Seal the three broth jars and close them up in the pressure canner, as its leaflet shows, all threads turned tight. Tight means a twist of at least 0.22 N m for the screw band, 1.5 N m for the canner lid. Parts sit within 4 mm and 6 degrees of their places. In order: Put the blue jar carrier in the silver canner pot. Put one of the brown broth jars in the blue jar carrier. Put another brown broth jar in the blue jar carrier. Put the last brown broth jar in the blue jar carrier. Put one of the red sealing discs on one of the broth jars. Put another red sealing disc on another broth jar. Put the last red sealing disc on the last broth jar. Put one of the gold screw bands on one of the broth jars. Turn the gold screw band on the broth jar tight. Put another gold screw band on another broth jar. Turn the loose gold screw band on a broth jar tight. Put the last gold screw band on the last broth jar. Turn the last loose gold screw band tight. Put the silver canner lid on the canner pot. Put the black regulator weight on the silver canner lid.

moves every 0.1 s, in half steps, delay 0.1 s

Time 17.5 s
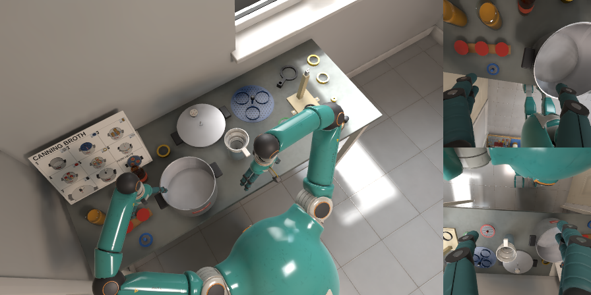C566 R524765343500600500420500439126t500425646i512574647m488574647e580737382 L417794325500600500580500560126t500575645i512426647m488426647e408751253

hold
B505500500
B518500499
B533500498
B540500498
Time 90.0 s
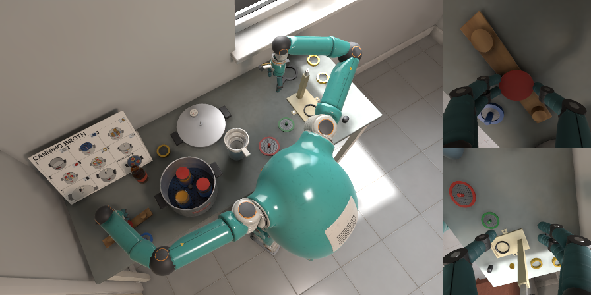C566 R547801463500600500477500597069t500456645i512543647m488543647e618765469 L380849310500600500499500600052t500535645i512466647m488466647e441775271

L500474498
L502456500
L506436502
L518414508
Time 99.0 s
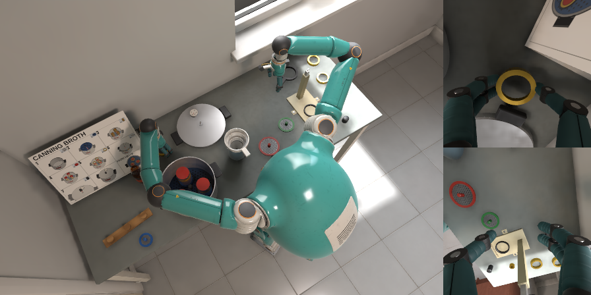C566 R547801463500600500477500597069t500456645i512543647m488543647e618765469 L412843401500600501420500560056t500536645i512464646m488462646e431783329

L506386490
L514380476
L522386454
L532402432498496500500e504448440
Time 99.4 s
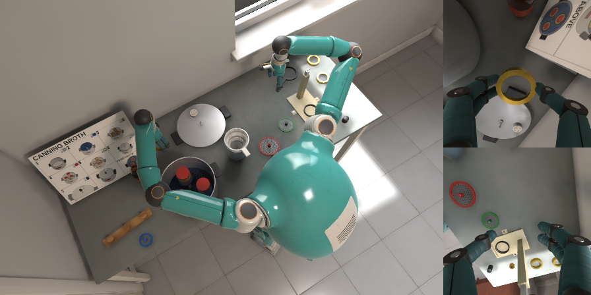C566 R547801463500600500477500597069t500456645i512543646m488543647e618765469 L414821398500600501420500559056t500536645i512464646m488462646e432775327

L540420414498484500500
L546440400498472500500
L550460392498464500500
L554476386500460500500
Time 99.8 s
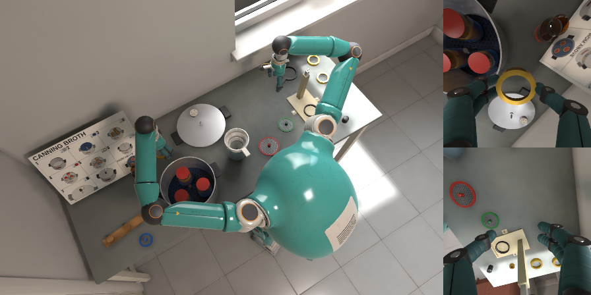C566 R547801463500600500477500597069t500456645i512543647m488543647e618765469 L424804376499600500410499544056t500536645i512464646m488462646e433765304

L556488384500458498500
L556500384498458498500
L554510386498460498500
L548526400498466498500
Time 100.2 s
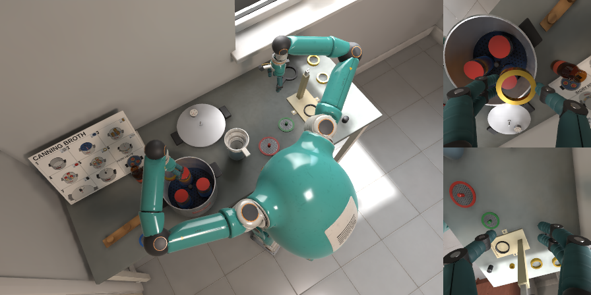C566 R547801463500600500477500597069t500456645i512543647m488543647e618765469 L436803351499600501401499515056t500536645i512464646m488462646e440766279

L538548420498478498500
L524560450498490498500
L510558476500496498500
L502544494500498498500
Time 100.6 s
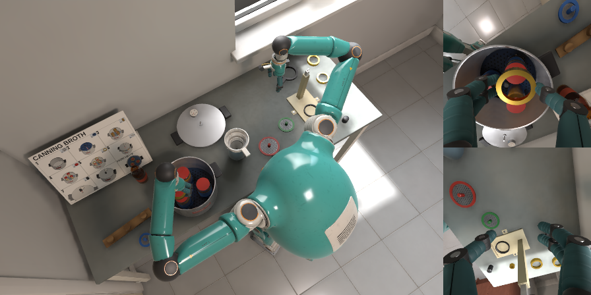C566 R547801463500600500477500597069t500456645i512543647m488543647e618765469 L442814339499600500400499504056t500536645i512464646m488462646e447769265

L500520500
hold
hold
L500500500
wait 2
L500514502
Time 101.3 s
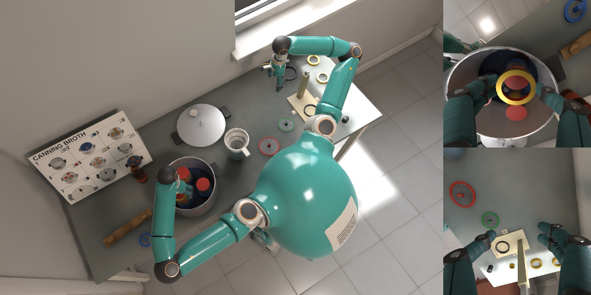C566 R547801463500600500477500597069t500456645i512543647m488543647e618765469 L442817338500600500400500504056t500536645i512464646m488462646e447769265

L500530506
L500534506
L500532504
L500526502
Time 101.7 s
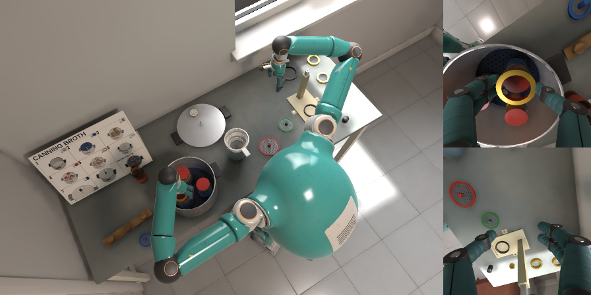C566 R547801463500600500477500597069t500456645i512543647m488543647e618765469 L442822339500600500400500504056t500536645i512464646m488462646e447770265

L500522500
L500518500
L500516500500506500500
L500510500500536500500
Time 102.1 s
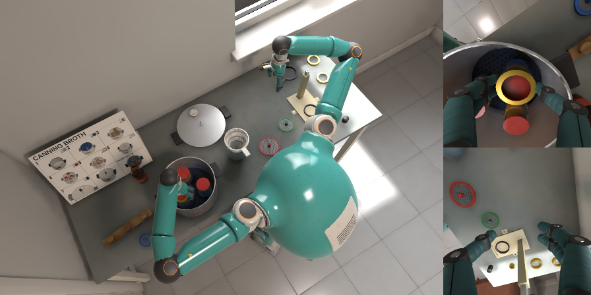C566 R547801463500600500477500597069t500456645i512543647m488543647e618765469 L442827339500600500400500504056t500536645i512464646m488462646e447770265

L500508500500568500500
L500508500500582500500
L500508500500586500500
L500508500500586500500
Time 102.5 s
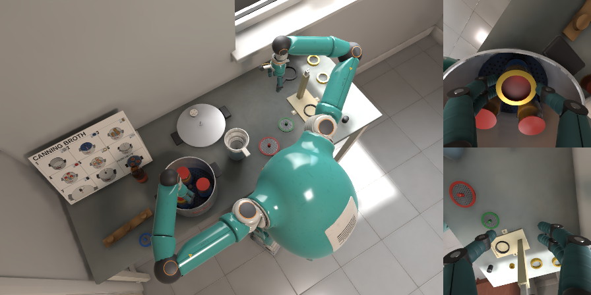C566 R547801463500600500477500597069t500456645i512543647m488543647e618765469 L442827340500600500410500543056t500536645i512464646m488463646e447770265

L500508500500582502500
L500508498500552502500
hold
L500508498500504500500
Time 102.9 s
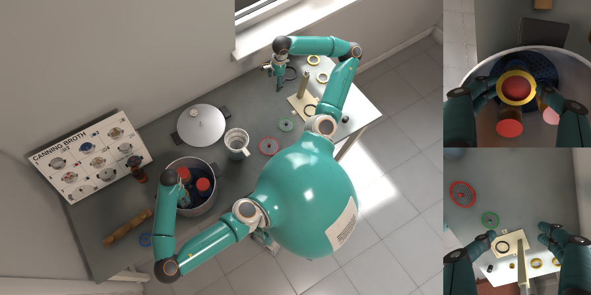C566 R547801463500600500477500597069t500456645i512543647m488543647e618765469 L442827340500600500445499584056t500537645i512464646m488463646e447770265

hold
hold
L500504500t500481496i500515498m500515498
L500502500t500494499i500505499m500505499
L500502500t500501500i500499500m500499500
